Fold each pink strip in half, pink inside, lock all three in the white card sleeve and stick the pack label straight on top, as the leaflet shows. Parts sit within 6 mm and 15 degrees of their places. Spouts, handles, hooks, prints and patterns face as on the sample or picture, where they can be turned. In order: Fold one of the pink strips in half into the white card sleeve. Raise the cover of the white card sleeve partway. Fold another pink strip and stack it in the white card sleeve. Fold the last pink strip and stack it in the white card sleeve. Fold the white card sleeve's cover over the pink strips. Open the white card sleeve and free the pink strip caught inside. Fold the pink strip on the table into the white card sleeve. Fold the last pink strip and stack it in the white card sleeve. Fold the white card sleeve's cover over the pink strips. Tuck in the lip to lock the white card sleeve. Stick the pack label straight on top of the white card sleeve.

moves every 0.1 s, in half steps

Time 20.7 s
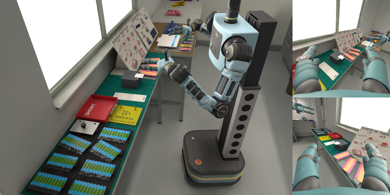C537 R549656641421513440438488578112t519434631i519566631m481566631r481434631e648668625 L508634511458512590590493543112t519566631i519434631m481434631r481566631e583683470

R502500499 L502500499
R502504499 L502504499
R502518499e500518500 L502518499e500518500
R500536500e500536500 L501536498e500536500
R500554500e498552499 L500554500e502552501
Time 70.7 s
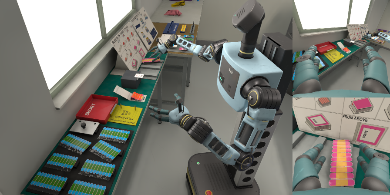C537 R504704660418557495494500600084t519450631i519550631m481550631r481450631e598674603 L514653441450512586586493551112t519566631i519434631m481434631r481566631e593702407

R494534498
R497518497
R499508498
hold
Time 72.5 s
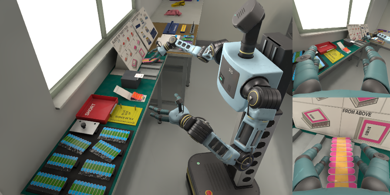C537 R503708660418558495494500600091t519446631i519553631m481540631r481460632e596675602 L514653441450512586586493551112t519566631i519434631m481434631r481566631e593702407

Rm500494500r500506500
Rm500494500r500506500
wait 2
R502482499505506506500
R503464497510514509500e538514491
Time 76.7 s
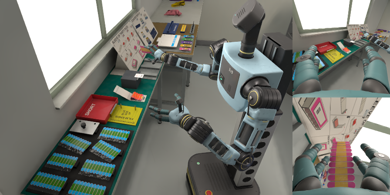C537 R499680630429500570479405479092t519446631i519554631m481539632r481461632e612697579 L514653441450512586586493551112t519566631i519434631m481434631r481566631e593701407

R495478467530500519500e487534440
R494476458522500536500e473544410
R493476456514496542500e468542405
R493478456506494544500e466534412
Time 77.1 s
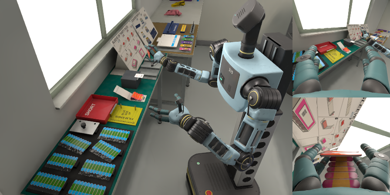C537 R498675624431478568497406467092t519446631i519554631m481539632r481461632e609703567 L514653440450512586586493551112t519566631i519434631m481434631r481566631e593701407

R492480458499490539500e474522436
R494482465490488539500e482512463
R499486477468480551500e491504483
R501492490444472567500
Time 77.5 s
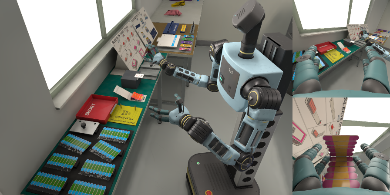C537 R497673619432467566524406477092t519446631i519554631m481539632r481461632e605706559 L514653440450512586586493551112t519566631i519434631m481434631r481566631e593702407

R501496496426464578500
R501498496422460577500
R499498483437470556500
R497496463456480528500
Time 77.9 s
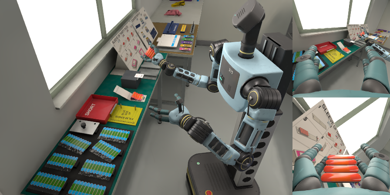C537 R496672617432467566559422522092t519446631i519554631m481539632r481461632e605706557 L514653440450512586586493551112t519566631i519434631m481434631r481566631e593702407

R493494435464486508500e497506455
R488492410465488498500e500506458
R485492393462486495500e500504466
R482494386459484492500e494504471
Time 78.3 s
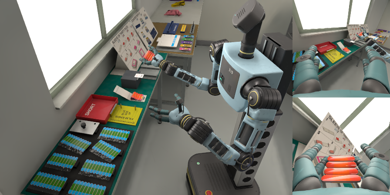C537 R495672605429479567557428539092t519446631i519554631m481539632r481461632e604707551 L514653440450512586586493551112t519566631i519434631m481434631r481566631e593702407

R481494383457484491500e487502469
R481494383457484491500e478502464
R482492382456484493500e470502455
R483494384456484493500e466500448
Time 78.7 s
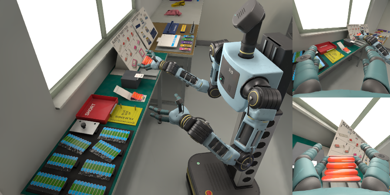C537 R491671583422501562549440563092t519446631i519554631m481539632r481461632e601707544 L514653440450512586586493551112t519566631i519434631m481434631r481566631e593701407

R483494384456484493500e461496442
R482494386456484493500
R481494385456482493500e456492451
R480496387456482493500e455492470
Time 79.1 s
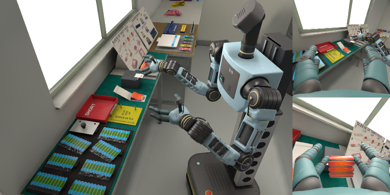C537 R487671563417519552540457581092t519446631i519554631m481539632r481461632e595706534 L514653440450512586586493551112t519566631i519434631m481434631r481566631e593702407

R481502392456484493500e455494489
R484514401457484491500e466492490
R487540421457484491500e487496496
R489568440456484493500e509504513
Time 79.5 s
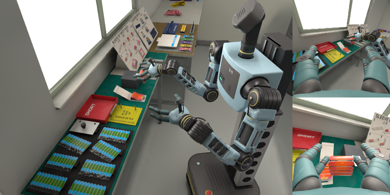C537 R484675547414534537531477592092t519446631i519554631m481539632r481461632e590705532 L514653440450512586586493551112t519566631i519434631m481434631r481566631e593701407

R493588456458486494500e526508518
R495592469460486494500e533506516
R496580478468488495500
R498558485476492495500
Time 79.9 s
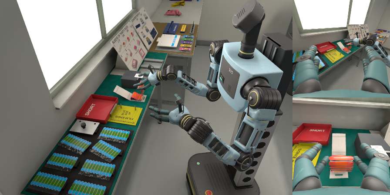C537 R482690541413543523523496597092t519446631i519554631m481539632r481461632e595706534 L514653440450512586586493551112t519566631i519434631m481434631r481566631e593702407

R500532494
R501514498494498498500
hold
R502500501
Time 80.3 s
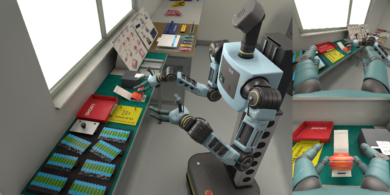C537 R482693540413545520522500598092t519446631i519554631m481539632r481461632e596706534 L514653440450512586586493551112t519566631i519434631m481434631r481566631e593702407

hold
hold
R491506503499500498500
R477516506497500495500
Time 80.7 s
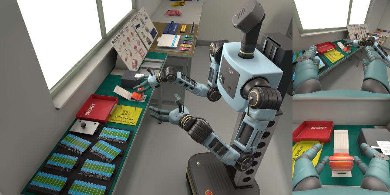C537 R481693540413546520522500598092t519446631i519554631m481539632r481461632e596706534 L514653440450512586586493551112t519566631i519434631m481434631r481566631e593702407

R464526508497500491500
R457532510497498489500
R457536510498498487500
R459538511497498489500
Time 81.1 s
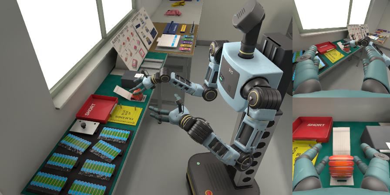C537 R474699542417552518521500598092t519446631i519554631m481539632r481461632e589706534 L514653440450512586586493551112t519566631i519434631m481434631r481566631e593702407

R466540508497500489500
R472538508497500489500e472496510
R482534505
R491528503
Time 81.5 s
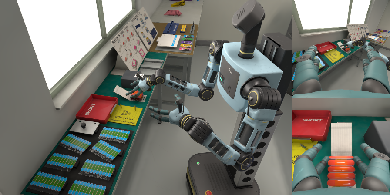C537 R470706543420557518521500598092t519446631i519554631m481539632r481461632e584705536 L514653440450512586586493551112t519566631i519434631m481434631r481566631e593702407

R495524503
R499518502
R500512500
hold
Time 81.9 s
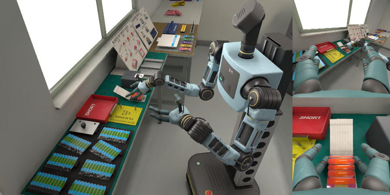C537 R469709543420557517521500598092t519446631i519554631m481539632r481461632e584705536 L514653440450512586586493551112t519566631i519434631m481434631r481566631e593702407

R502502501
hold
hold
hold
Rt500504500i500495500m500501500r500498499
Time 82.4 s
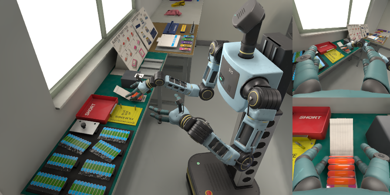C537 R469709543420557517521500598092t519446631i519554631m481539632r481461632e585705536 L514653440450512586586493551112t519566631i519434631m481434631r481566631e593702407

R502498501
Rt500504500i500495500
Rt500504500i500496500
Ri500497500m500507500r500494500
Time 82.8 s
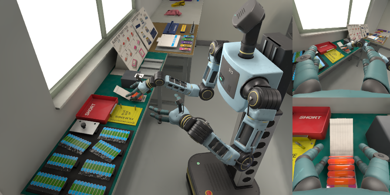C537 R469709543420557517521500598083t519450631i519549631m481540632r481459631e585705536 L514653440450512586586493551112t519566631i519434631m481434631r481566631e593702407

hold
hold
Rt500501500
hold
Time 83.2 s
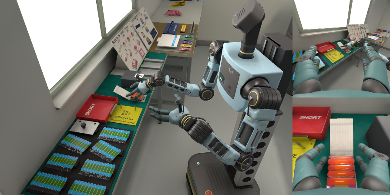C537 R469709543420557517521500598079t519453631i519548631m481546632r481453631e585705536 L514653440450512586586493551112t519566631i519434631m481434631r481566631e593702407

hold
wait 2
R502496501 L502496501
R502488501e496490501 L502490501e500490500
R502478501e498478501 L502478501e500478500
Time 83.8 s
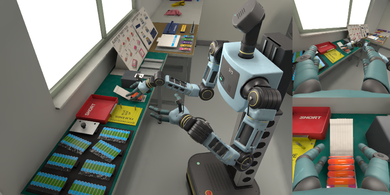C537 R469708543420557517521500598079t519453631i519547631m481546632r481453631e585705536 L514653440450512586586493551112t519566631i519434631m481434631r481566631e593701407

R502464501e498464501 L502466501e500464500
R502454501e498454501 L504454501e500454500
R502442501e494448498 L504442501e496446499
R501434502e492444498 L502434501e491442495
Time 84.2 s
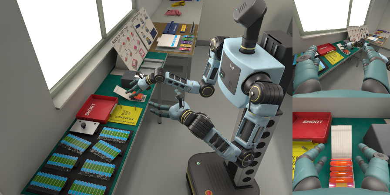C537 R469701543420557517521500598079t519453631i519547631m481546632r481453631e584698536 L514646440450512586586493551112t519566631i519434631m481434631r481566631e593694406

R501436502e494444498 L502436501e492444498
R502442501e496446501 L501442502e496444499
R502446501e498446501 L501446502e500446500
R502446501e498446499 L501444502e500446500
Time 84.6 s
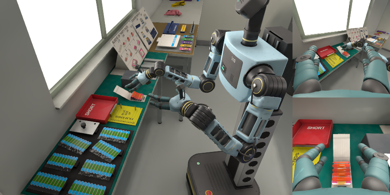C537 R469691543420557517521500598079t519453631i519547631m481546632r481453631e584689536 L514636440450512586586493551112t519566631i519434631m481434631r481566631e592685406

R502444501e496446499 L502444501e498446499
R502446501e496446499 L502446501e500446500
R502444501e498446499 L502446501e500446500
R502448501e498446499 L504448501e501446502
